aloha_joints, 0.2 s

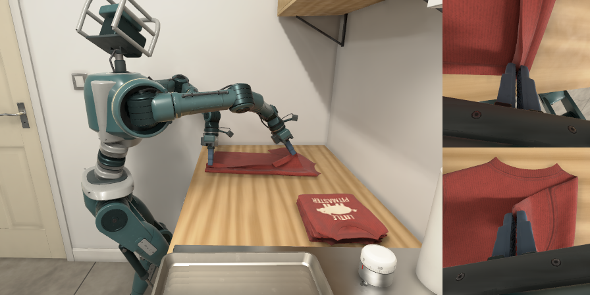R joints 95 12 -122 54 -101 58 -111, 693 -177 906, 47 -24 -85, -31 -95 10, 4. L joints 94 17 -114 102 104 -54 42, 360 -24 866, -18 -25 -95, -55 -77 31, 4. Torso joints 395. Base. Camera -135 -1088 1329, 44 84 -32, 89 -46 -1
[1.633, 0.296, -1.984, 1.778, 1.809, -0.945, 0.724, 0.04, 1.654, 0.215, -2.124, 0.949, -1.770, 1.012, -1.942, 0.04, 0.395, 0.000, 0.000, 0.000]

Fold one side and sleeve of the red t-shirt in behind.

[1.620, 0.311, -1.982, 1.772, 1.816, -0.941, 0.699, 0.05, 1.619, 0.185, -2.120, 0.894, -1.770, 0.983, -1.992, 0.06, 0.395, 0.000, 0.000, 0.000]
